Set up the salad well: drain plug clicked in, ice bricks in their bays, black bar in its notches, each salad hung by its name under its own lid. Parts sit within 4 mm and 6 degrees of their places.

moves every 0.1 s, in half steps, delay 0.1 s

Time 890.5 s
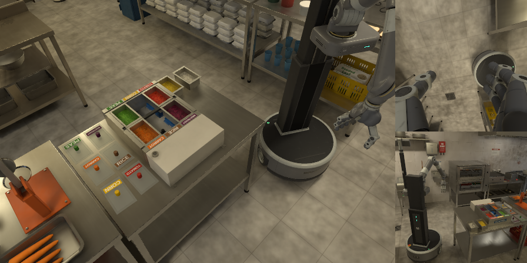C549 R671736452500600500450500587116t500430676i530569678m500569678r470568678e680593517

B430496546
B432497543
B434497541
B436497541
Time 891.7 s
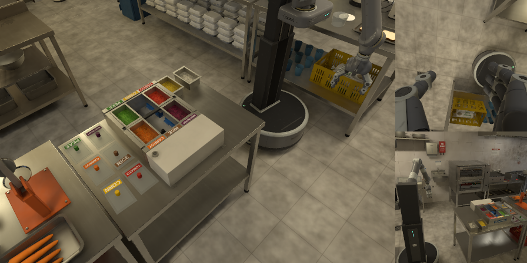C549 R693736535500600500421500562116t500430676i530569678m500569678r470568678e677593598

B460499524
B464499522
B467499519
B471499517
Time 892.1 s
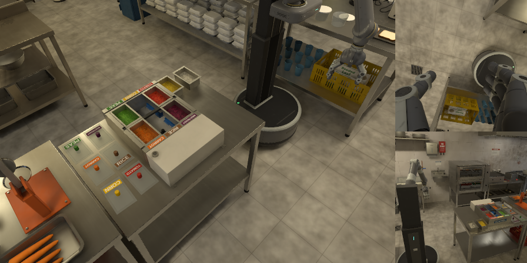C549 R693736555500600500416500554116t500430676i530569678m500569678r470568678e671593618

R497500499 B475500514
B478500511
B482500510
B486500509
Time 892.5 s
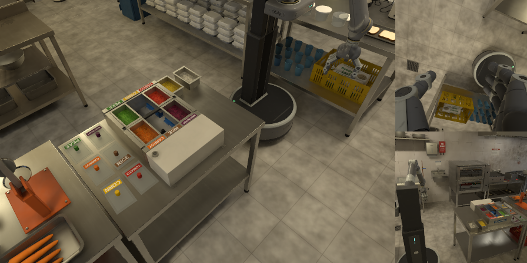C549 R692736566500600500414500550116t500430676i530569678m500569678r470568678e667593627

B490500507
B494500505
hold
B497500505
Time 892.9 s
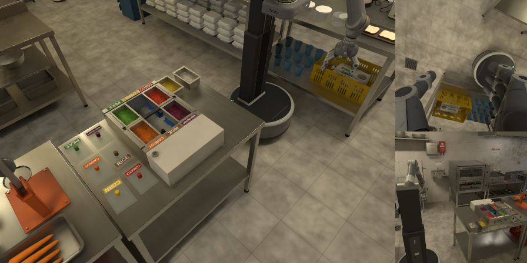C549 R691736569500600500413500549116t500430676i530569678m500569678r470568678e666593630

B493500508
B488500511
B483500514
B478500517
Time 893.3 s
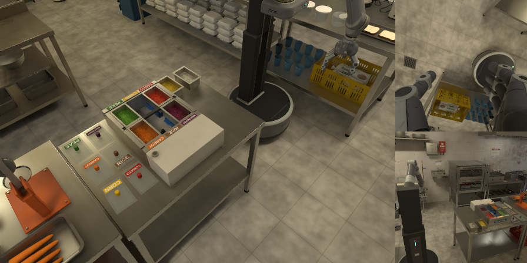C549 R692737573500600500412500547116t500430676i530569678m500569678r470568678e666593633

B474500520
B470499524
B465499528
R503500501 B460499530
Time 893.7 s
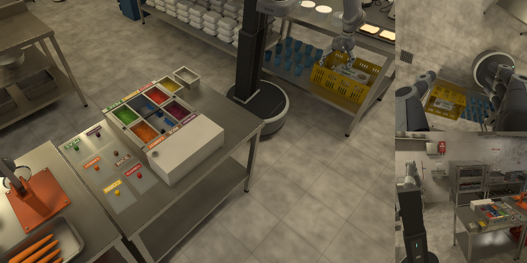C549 R692737586500600500409500541116t500430676i530569678m500569678r470568678e662593643

B456499535
B452498540
B449498543
B445498544
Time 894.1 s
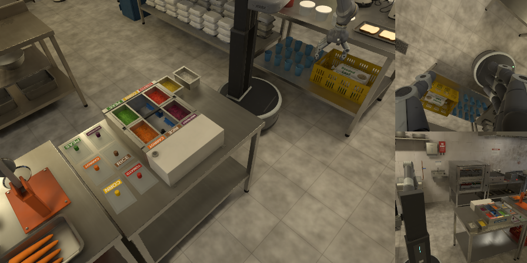C549 R691737607500600500405500531116t500430676i530569678m500569678r470568678e654593661

R498498500 B442498547
B439497551
B437497554
B434497554
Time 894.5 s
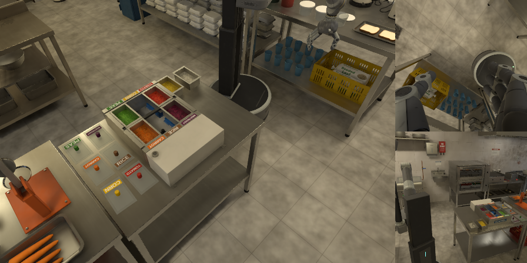C549 R685736635500600500401500517116t500430676i530569678m500569678r470568678e641593683

B432496556
B431496558
B429496557
B428496558
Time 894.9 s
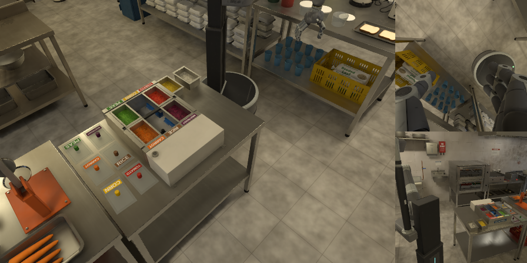C549 R671736670500600500400500497116t500430676i530569678m500569678r470568678e615593711

B427496560
B427495561
R500500500 B427495561
B427495559
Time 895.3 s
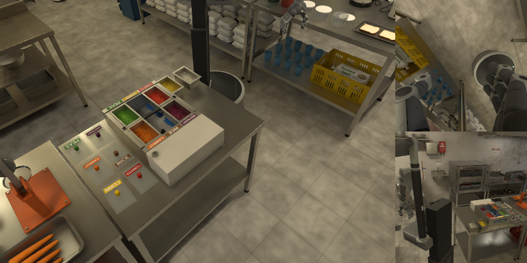C549 R651736701500600500402500478116t500430676i530569678m500569678r470568678e589593731

B427496558
B428496557
B429496557
B431496556
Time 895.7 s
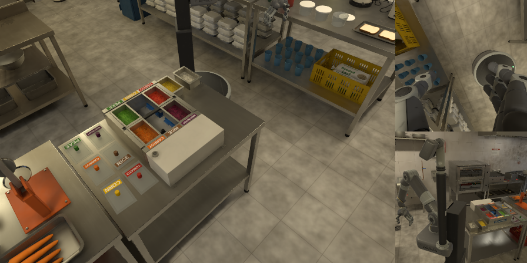C549 R630736724500600500407500463116t500430676i530569678m500569678r470568678e567593742

B433496554
B435496552
B438497550
B441497547
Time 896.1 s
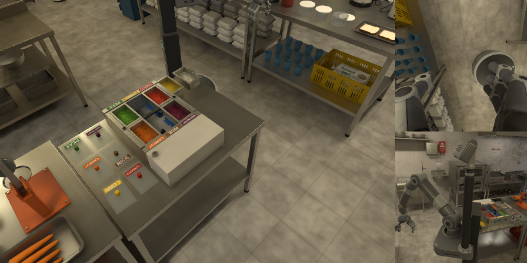C549 R603736745500600500415500447116t500430676i530569678m500569678r470568678e538593751

B443497545
B447497541
B451498538
R501500499 B454498534
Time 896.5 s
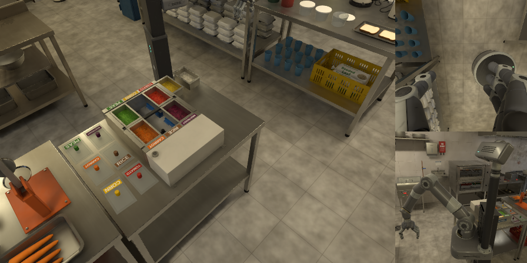C549 R575736759500600500425500434116t500430676i530569678m500569678r470568678e507593755

B457498532
B462499528
B467499524
B471499521
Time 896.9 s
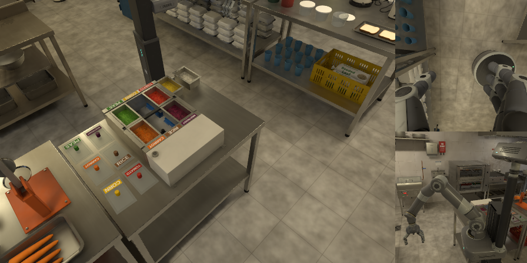C549 R557736765500600500432500427116t500430676i530569678m500569678r470568678e493593755

B475499517
R500500497 B480500512
B485500509
B490500507
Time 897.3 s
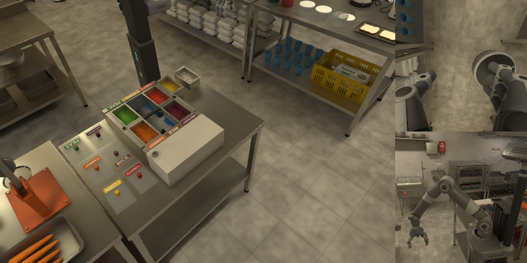C549 R545736768500600500437500423116t500430676i530569678m500569678r470568678e480593753

B495500505
B498500503
B495500503
B489500503
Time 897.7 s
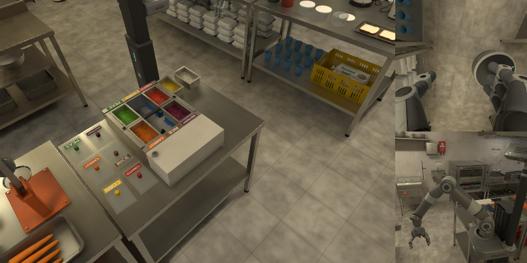C549 R543736768500600500437500422116t500430676i530569678m500569678r470568678e479593753

B483500502
B477500501
B471500500
B466500500
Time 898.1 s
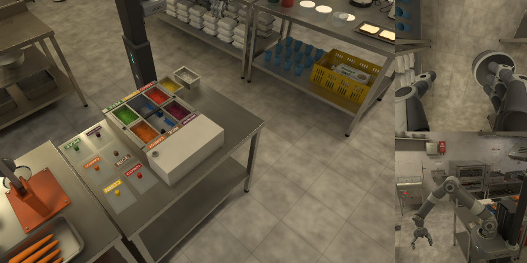C549 R536736766500600500438500421116t500430676i530569678m500569678r470568678e473593750

B461500501
B456500502
B452500502
B447500503
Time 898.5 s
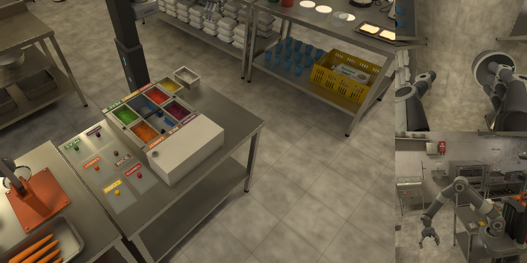C549 R522736757500600500439500421116t500430676i530569678m500569678r470568678e459593740

B443500504
B440500504
B437500505
B433500506
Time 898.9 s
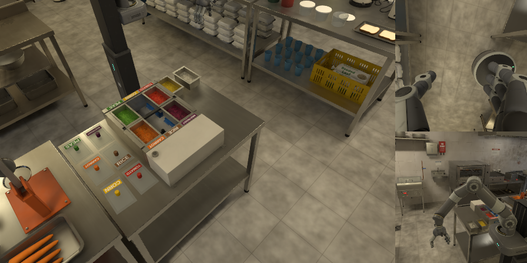C549 R501736744500600500440500420116t500430676i530569678m500569678r470568678e438593727

B431500506
B430500507
B429500508
B428500508
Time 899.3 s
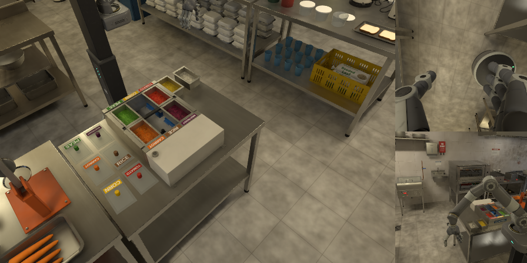C549 R477736728500600500442500419116t500430676i530569678m500569678r470568678e414593710

R500500500 B427500507
B427500508
B428500508
B429500508
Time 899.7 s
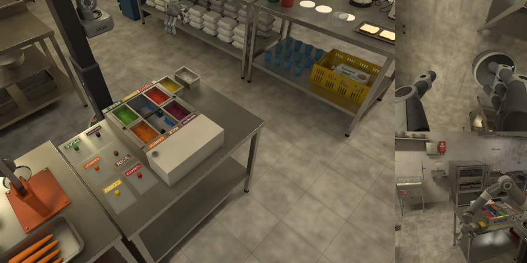C549 R450736711500600500443500418116t500430676i530569678m500569678r470568678e388593691

B431500507
B433500507
B435500507
B439500507
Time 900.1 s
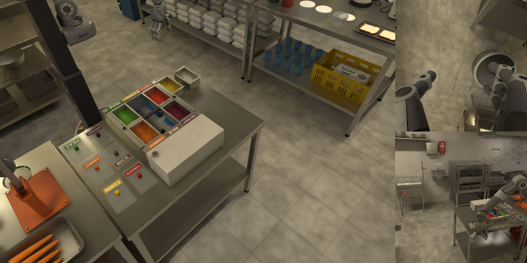C549 R426736694500600500445500416116t500430676i530569678m500569678r470568678e364593673

B442500507
B445500506
B450500506
B455500505
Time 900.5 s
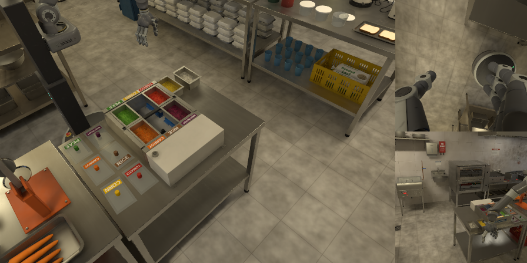C549 R405736679500600500447500415116t500430676i530569678m500569678r470568678e343593657

B459500504
B464500504
B469500504
B475500503
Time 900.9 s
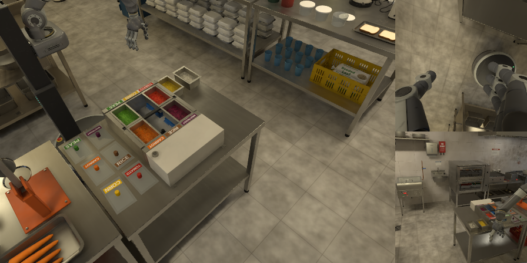C549 R389736668500600500448500415116t500430676i530569678m500569678r470568678e327593644

B480500502
B486500501
B493500500
hold
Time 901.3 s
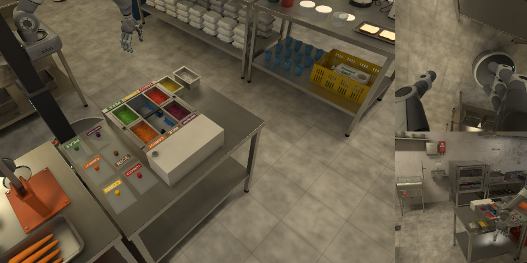C549 R383736663500600500448500414116t500430676i530569678m500569678r470568678e322593640

hold
hold
hold
B498500499
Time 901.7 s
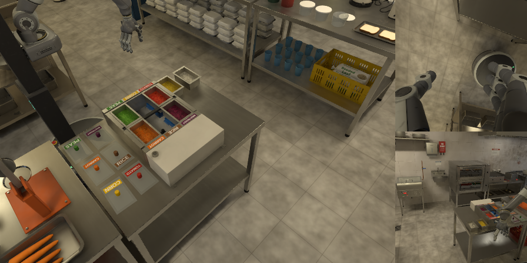C549 R383736663500600500448500414116t500430676i530569678m500569678r470568678e322593640

B490500494
B477500487
B464501479
R497496495 B454501473
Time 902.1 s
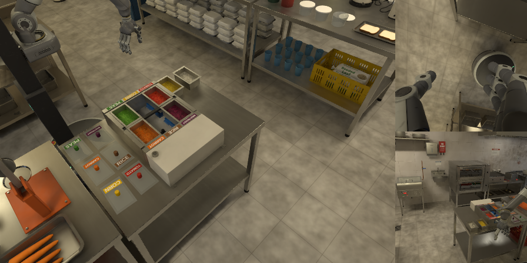C549 R381737658500600499447499415116t500430676i530569678m500569678r470568678e319593635

B446501469
B441502466
B439502463
B441502466
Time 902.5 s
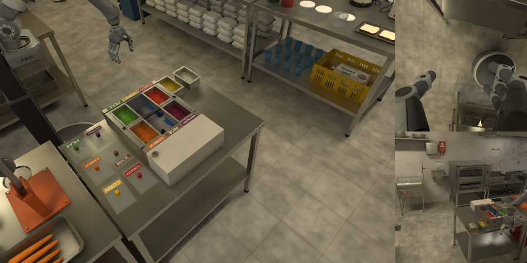C549 R368737630500600500439500421116t500430676i530569678m500569678r470568678e305593613

B445502468
B452501472
B461501479
B474501485
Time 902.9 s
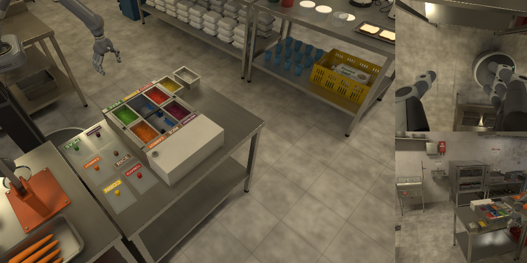C549 R352736602500600500431500427116t500430676i530569678m500569678r470568678e287593592

R503502503 B487500493
B500500495
B512500487
B522500474
